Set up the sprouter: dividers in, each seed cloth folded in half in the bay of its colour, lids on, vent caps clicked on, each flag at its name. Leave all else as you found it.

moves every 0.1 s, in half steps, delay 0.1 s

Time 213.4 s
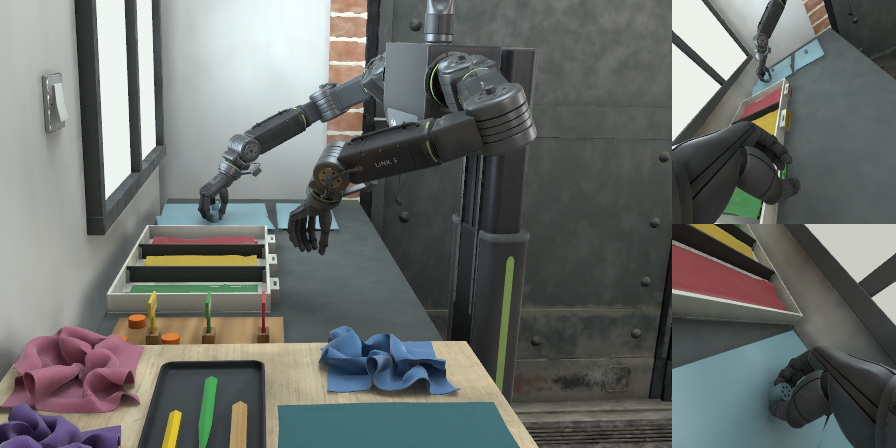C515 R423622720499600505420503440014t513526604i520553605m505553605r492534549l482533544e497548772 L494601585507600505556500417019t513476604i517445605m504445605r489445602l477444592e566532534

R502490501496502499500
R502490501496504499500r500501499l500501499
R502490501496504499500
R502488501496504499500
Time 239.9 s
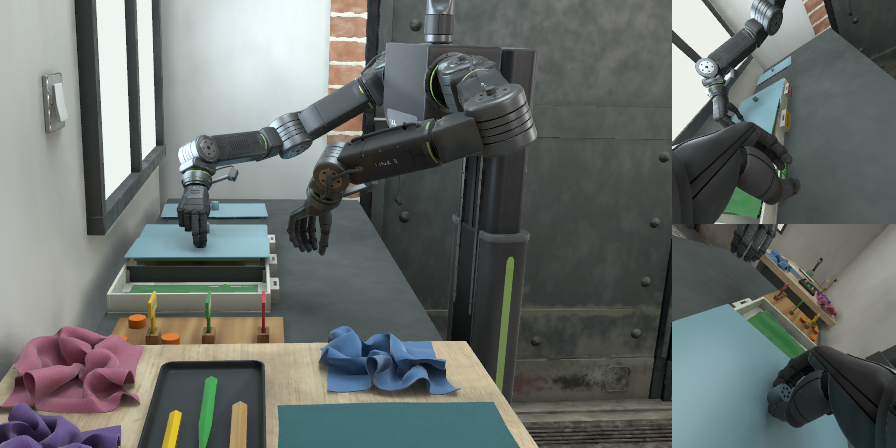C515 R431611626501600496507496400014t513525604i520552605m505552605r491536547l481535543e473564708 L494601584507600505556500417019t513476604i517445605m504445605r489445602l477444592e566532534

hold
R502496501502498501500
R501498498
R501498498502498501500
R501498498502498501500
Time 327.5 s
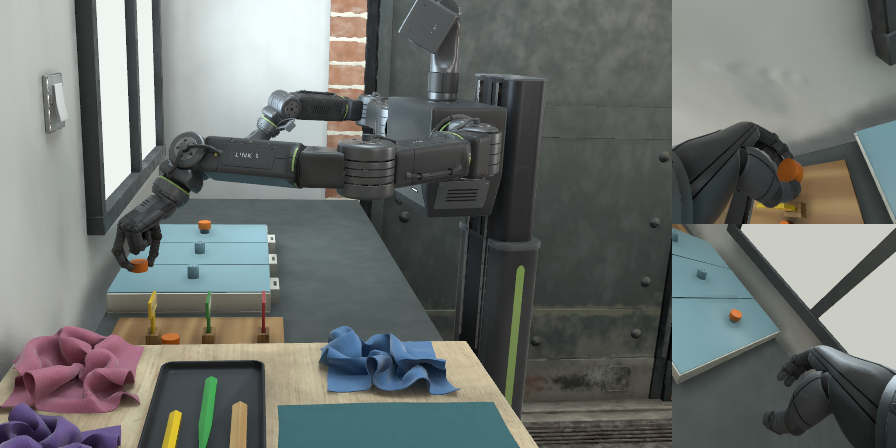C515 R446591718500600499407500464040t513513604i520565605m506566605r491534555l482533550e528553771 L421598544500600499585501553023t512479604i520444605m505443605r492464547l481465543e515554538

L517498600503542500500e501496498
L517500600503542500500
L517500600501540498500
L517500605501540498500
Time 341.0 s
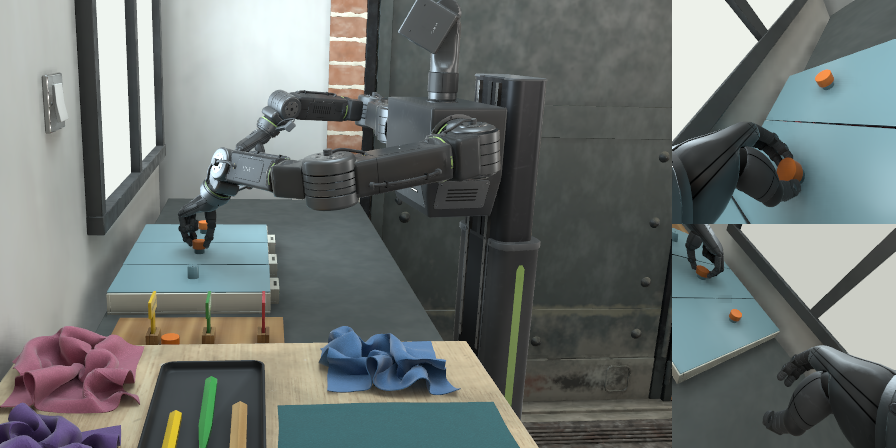C515 R446591718500600499407500464040t513513604i520565605m506566605r491534555l482533550e528553771 L430612626500600499588500452023t512478604i520443605m505443605r492467551l483467546e501563558

Lt501497500i500502500m500502500r500499499l500499499
L503496500l500499500
L503494500t501492498i499505499m500504499r499498500
L503494500t500493498i499504499m500503499r499499499l500499500
L503494500t500494499i499504499m500504499r500499500
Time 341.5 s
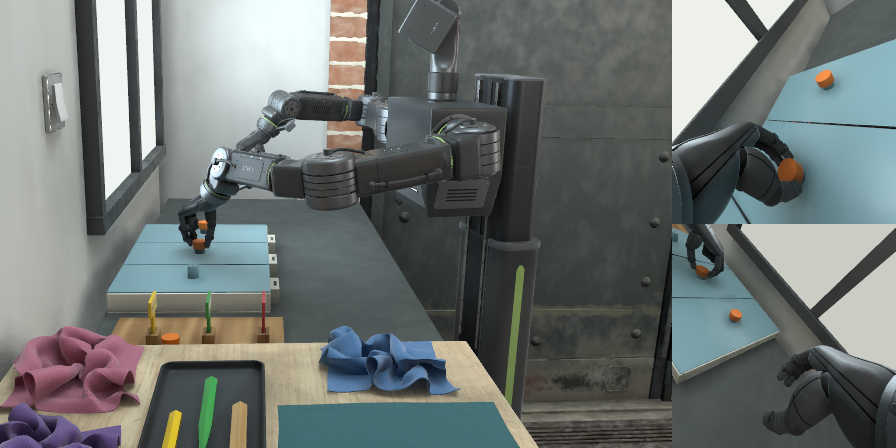C515 R446591718500600499407500464040t513513604i520565605m506566605r491534555l482533550e528553771 L430612626500600499588500452024t513479604i520443606m505442605r492465549l482466545e501563558

Lt500495499m500503499
Lr500500501l500500501
Lt500496499i500503499m500502499r500501502l500501502
hold
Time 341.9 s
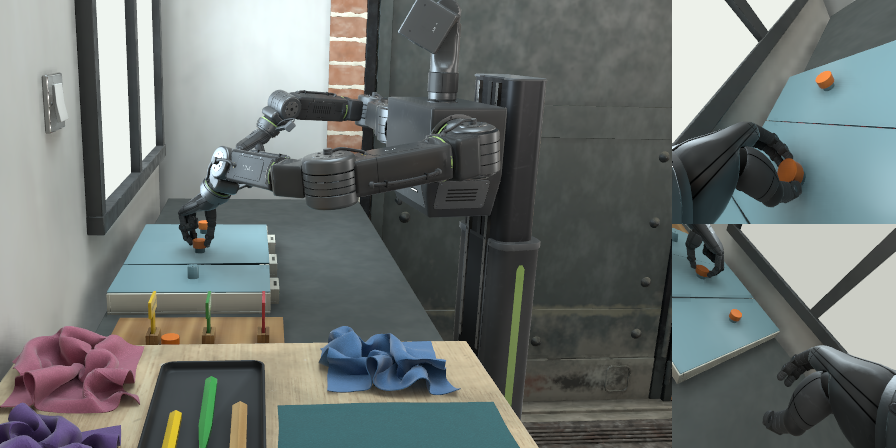C515 R446591718500600499407500464040t513513604i520565605m506566605r491534555l482533550e528553771 L430612626500600499588500452024t512480605i520443605m505443605r492465550l482466545e501563558

Lt500497500i500502500m500501500r500500502l501501502
Lt500494499m500502500
Lt501492498i499504499m500503499
Lt501494499i499503499r500500499l500499499
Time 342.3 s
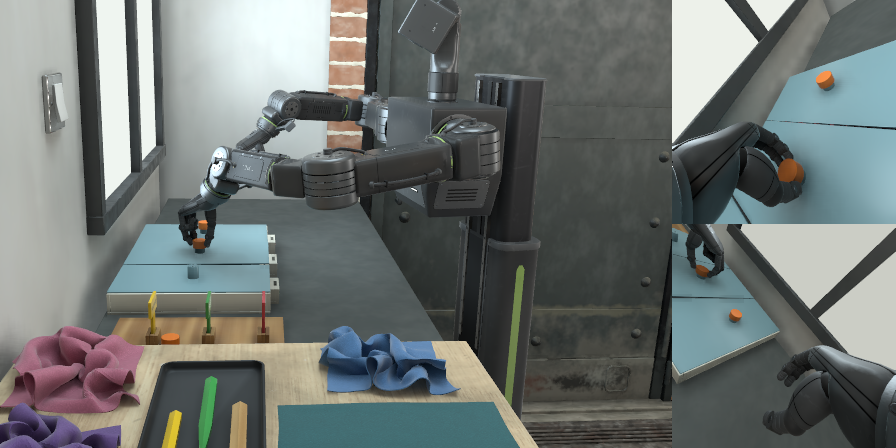C515 R446591718500600499407500464040t513513604i520565605m506566605r491534555l482533550e528553771 L430612626500600499588500452025t512480605i520443606m505443606r492465552l482467547e501563558

Lt500496499m500502499
Lt500497500
L501502498i500502500r500500501l500501501
L501504498
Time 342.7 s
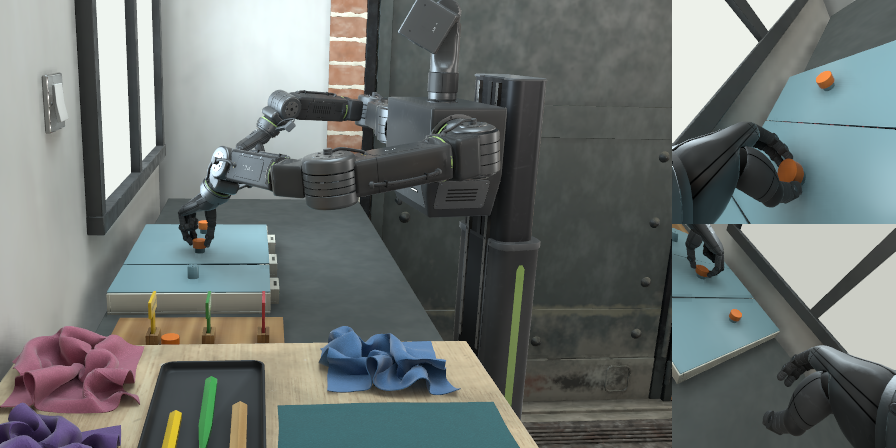C515 R446591718500600499407500464040t513513604i520565605m506566605r491534555l482533550e528553771 L430612626500600499588500452025t512480605i520443605m505443605r492465551l482466546e501563558

L504506498
Lt500497499r500500501l500500501
Lm501501500
Lr500500501
hold
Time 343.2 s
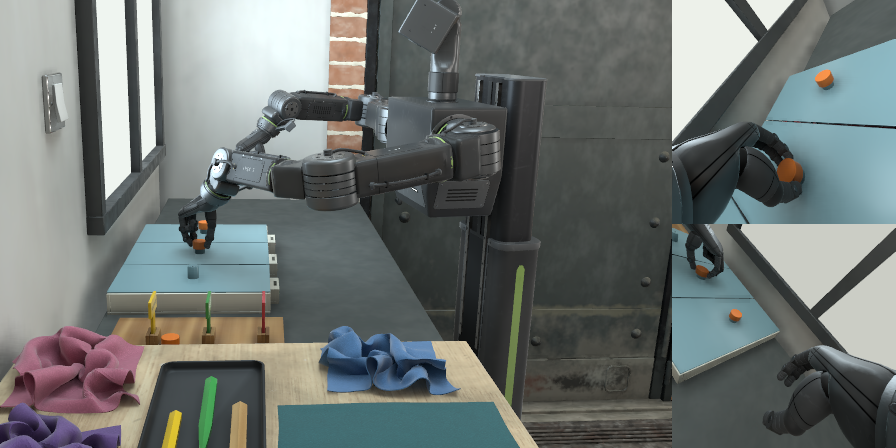C515 R446591718500600499407500464040t513513604i520565605m506566605r491534555l482533550e528553771 L430612626500600499588500452025t512480604i520443606m505442605r492465553l482467548e501563558

Ll501500501
Lt500497500
Lt500498500i500501500
L503498500t500499500m500501500l500500499
L503496500t500501500i500499500m500499500
L503494500t500502500i500498500m500498500
L501492498t500502500i500498500m500497500
L501486498t500503500i500497500m500497500
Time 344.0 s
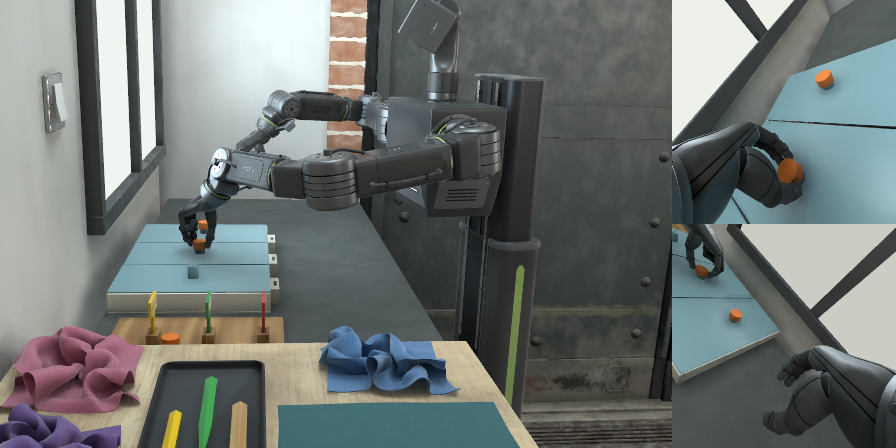C515 R446591718500600499407500464040t513513604i520565605m506566605r491534555l482533550e528553771 L431612626500600499588500452028t512481605i520441606m506441605r492465553l482467548e501563558

L501484498t500507500i500492500m500494500l500500501
Lt500505500m500494500r500500501
Lm500496500
Lt501501500i500499499r500500501l500500501
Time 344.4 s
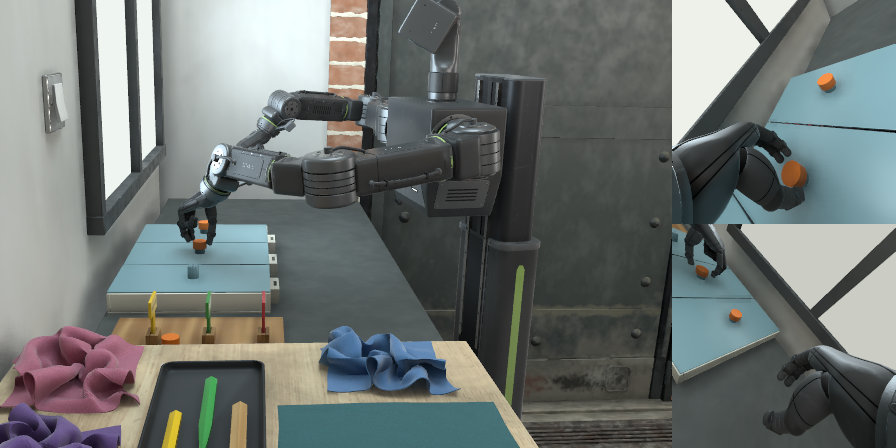C515 R446591718500600499407500464040t513513604i520565605m506566605r491534555l482533550e528553771 L430610626500600499588500452040t512487605i520434606m506434606r492466554l482467549e501562558

Lr500500501l500500501
hold
Lr500501501
L503492500e501490498
L504482498
L503468495500498500500
L504454488500494500500
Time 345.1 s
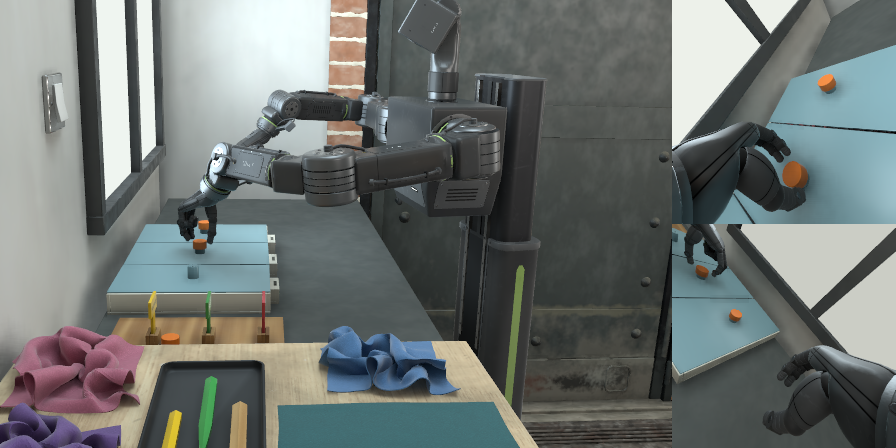C515 R446591718500600499407500464040t513513604i520565605m506566605r491534555l482533550e528553771 L430609626500600499588500452041t513487605i520434605m506434606r492466555l482467550e501561558

L504454473500484500500
L506462457502476501500
L507476441502468501500
L507488431500462500500
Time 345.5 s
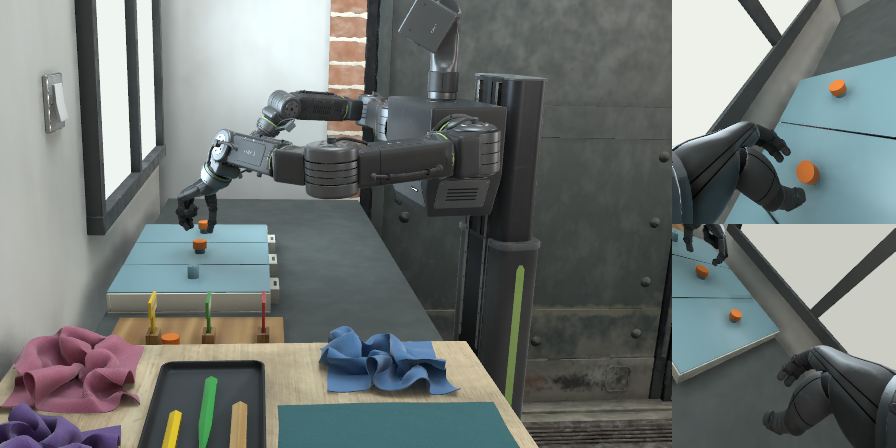C515 R446591718500600499407500464040t513513604i520565605m506566605r491534555l482533550e528553771 L431602622500600499591500458041t513487605i520434605m506434606r492466555l482467550e502558555

L506494429500460500500
L506496429500460500500e518486471
L506494429500460500500e521488471
L508494427500458500500
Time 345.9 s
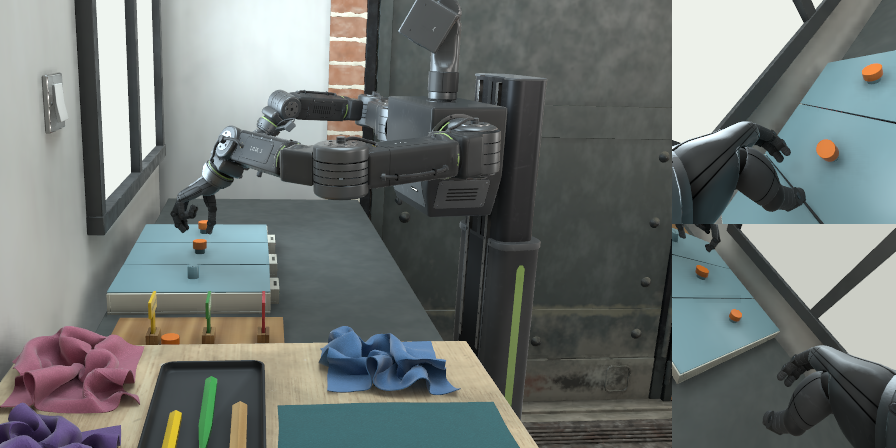C515 R446591718500600499407500464040t513513604i520565605m506566605r491534555l482533550e528553771 L431601611500600500598500479041t513487605i520434605m506434606r492466555l482467550e505556549

L508494427500458500500
L509496428500460500500
L508496427498460499500e516486477
L508496427498460499500e514476483
